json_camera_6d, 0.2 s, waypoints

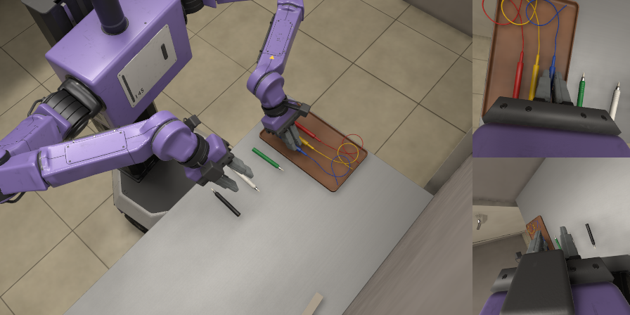R 7 45 970, 67 41 62, -69 65 31, 36. L 158 -39 1234, 41 69 60, -68 67 -30, 11. Camera 1120, -6 -45 -89
{"right": {"position": [0.007, 0.045, 0.970], "rotation": [0.275, 0.637, -0.720, -0.691, 0.652, 0.313], "gripper": 0.036}, "left": {"position": [0.158, -0.039, 1.234], "rotation": [0.609, 0.281, -0.742, -0.677, 0.670, -0.303], "gripper": 0.011}}

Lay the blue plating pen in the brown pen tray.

{"right": {"position": [0.007, 0.045, 0.970], "rotation": [0.275, 0.637, -0.721, -0.690, 0.652, 0.313], "gripper": 0.036}, "left": {"position": [0.158, -0.036, 1.243], "rotation": [0.610, 0.280, -0.741, -0.677, 0.670, -0.304], "gripper": 0.000}}
